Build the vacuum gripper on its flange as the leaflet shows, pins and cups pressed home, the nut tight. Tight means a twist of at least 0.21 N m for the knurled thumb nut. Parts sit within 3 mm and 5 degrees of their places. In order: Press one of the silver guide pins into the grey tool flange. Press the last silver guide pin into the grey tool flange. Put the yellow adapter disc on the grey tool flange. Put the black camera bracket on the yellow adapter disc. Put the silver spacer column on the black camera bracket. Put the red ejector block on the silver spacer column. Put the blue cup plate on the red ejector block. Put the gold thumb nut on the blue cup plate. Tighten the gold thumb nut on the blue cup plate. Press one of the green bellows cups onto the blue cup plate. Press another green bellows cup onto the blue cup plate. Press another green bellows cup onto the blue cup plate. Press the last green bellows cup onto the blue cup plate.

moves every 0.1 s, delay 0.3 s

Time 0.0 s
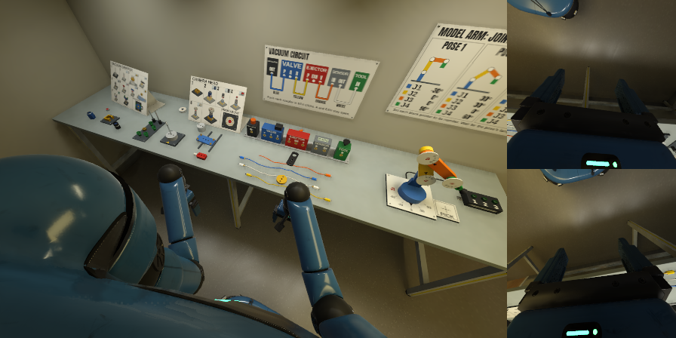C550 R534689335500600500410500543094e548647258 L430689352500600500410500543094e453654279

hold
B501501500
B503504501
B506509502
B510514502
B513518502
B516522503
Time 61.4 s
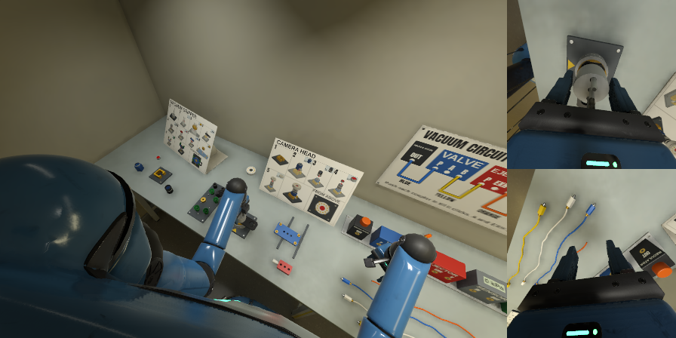C550 R607691294500600500467500594054e562654231 L484708354500600500552500585066e461654277

L539503459
L542512455
L542515455
L542516455499501499500
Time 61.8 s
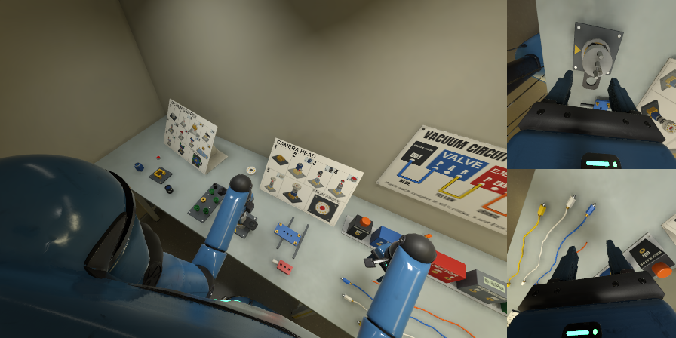C550 R607691294500600500467500594054e562654231 L493699345500600501552500585066e460655272

L542516455
L542516455
L541515456
L538514460
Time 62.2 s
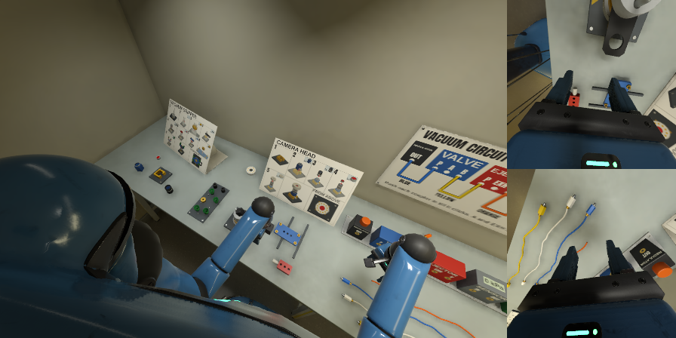C550 R607691294500600500467500594054e562654231 L510704328499600501553500585066e458655268

L531513468
L520512480
L510510489
L503506496
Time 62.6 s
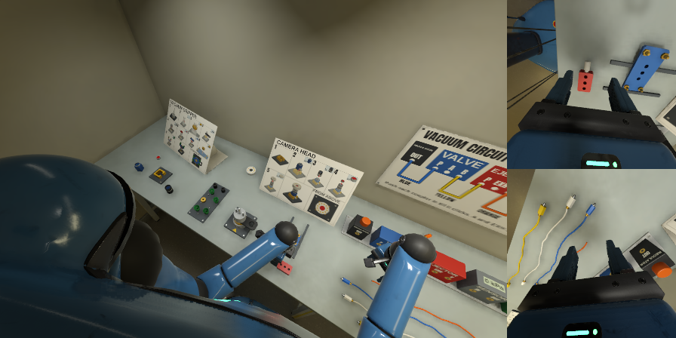C550 R607691294500600500467500594054e562654231 L527711309499600500553500585066e459655268

L500502499
L500501500
hold
hold
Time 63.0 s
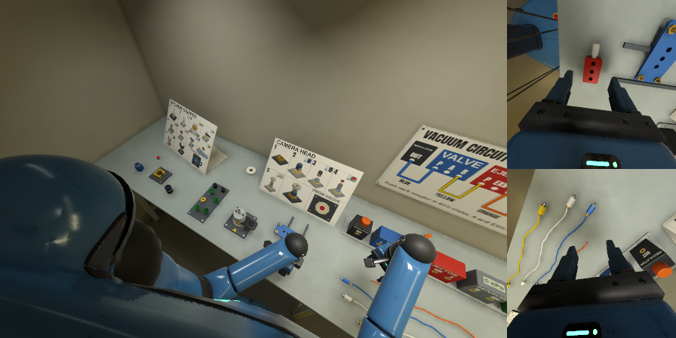C550 R607691294500600500467500594054e562654231 L533715304500600500553500585066e461655268

L500506500500500500485
L499513500500499500500
L499521500500498500500
L500525500500498500500
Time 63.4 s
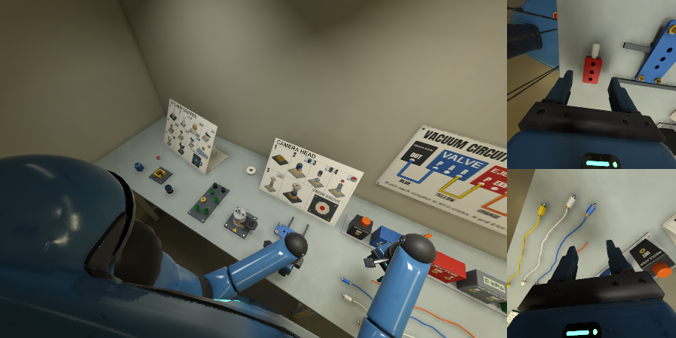C550 R607691294500600500467500594054e562654231 L533715304500600500553500585066e461655269

L500520500
L500512500
L500507500
L500504500
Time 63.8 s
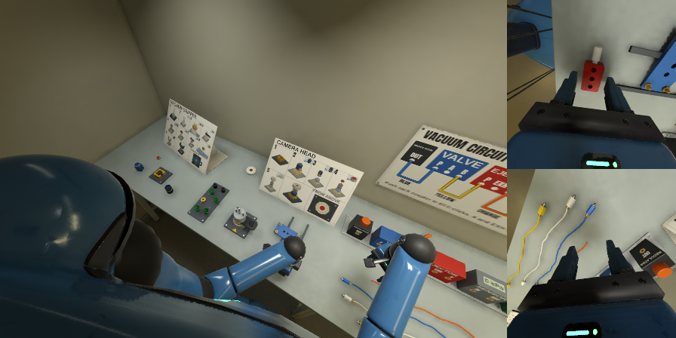C550 R607691294500600500467500594054e562654231 L533724304500600500551500586051e462655269

hold
hold
hold
L500500500500500500460
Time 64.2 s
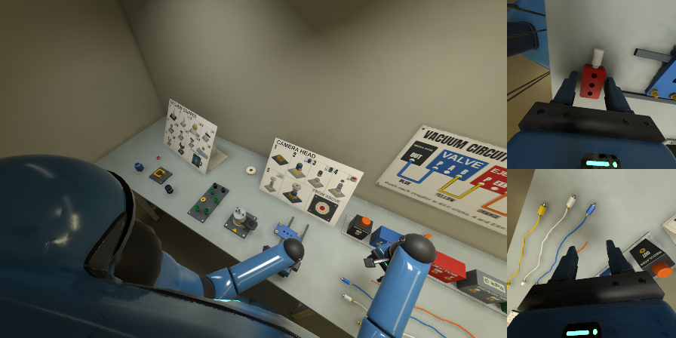C550 R607691294500600500467500594054e562654231 L533728304500600500551500586051e462655269

L500500500500500500460
L500499500500500500460
hold
L500500499500500500462
hold
L499496500
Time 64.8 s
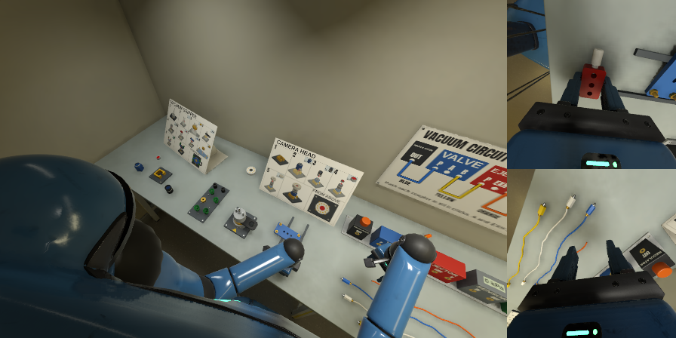C550 R607691294500600500467500594054e562654231 L533728304500600500551500586036e462655269

L499488501
L494479507
L483472517
L474467526
L469464533
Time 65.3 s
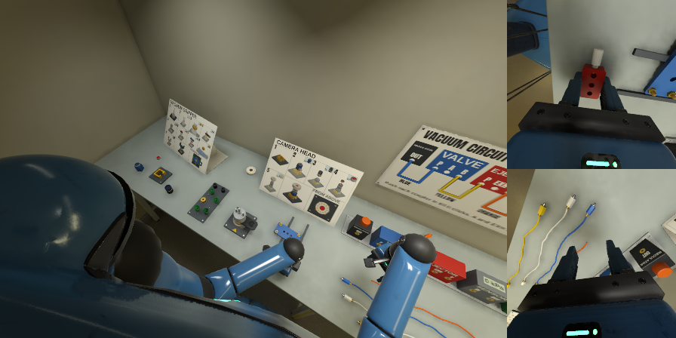C550 R607691294500600500467500594054e562654231 L533725304500600500551500586036e462655269

L466463536
L465463536
L465464537
L464467538
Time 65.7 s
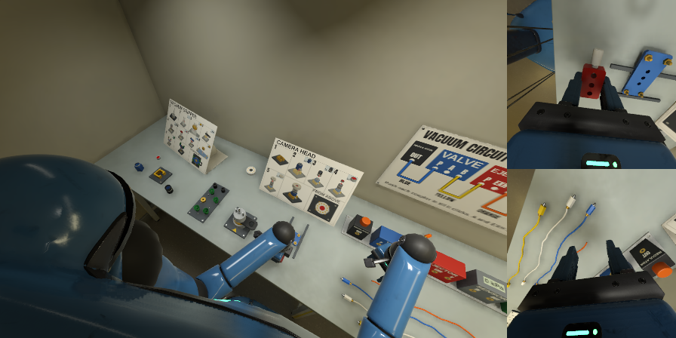C550 R607691294500600500467500594054e562654231 L523711314501600500551500586036e458655267

L462473540
L460478543
L460485542
L463492539
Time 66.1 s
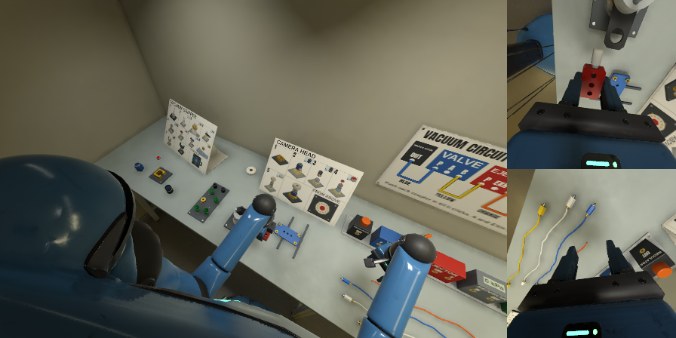C550 R607691294500600500467500594054e562654231 L505694333501600499551500586036e460655271

L470496532
L480498521
L489500511
L496502504
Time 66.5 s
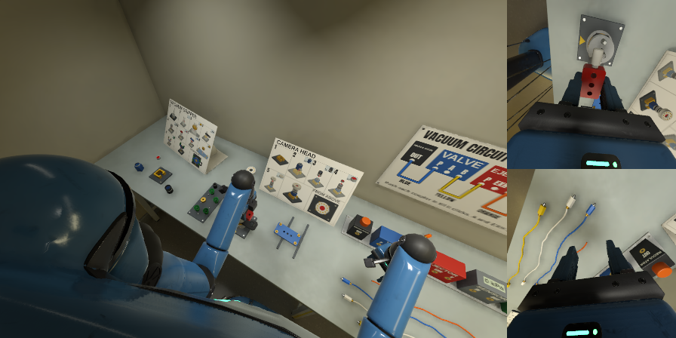C550 R607691294500600500467500594054e562654231 L490689348501600499551500586036e461654277

L499503501
L500503500500501500500
L500502500
L500501500
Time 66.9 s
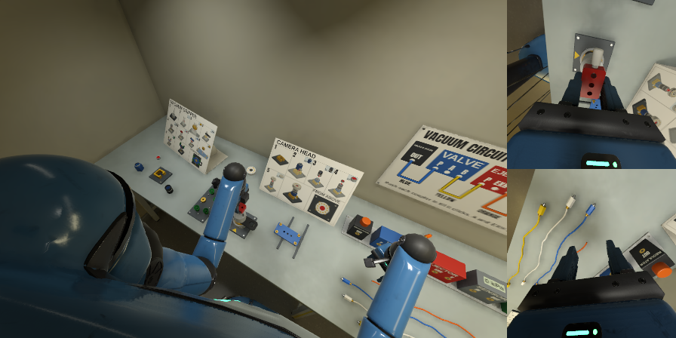C550 R607691294500600500467500594054e562654231 L484689354500600500551500586036e462654281

L500501500
hold
hold
hold
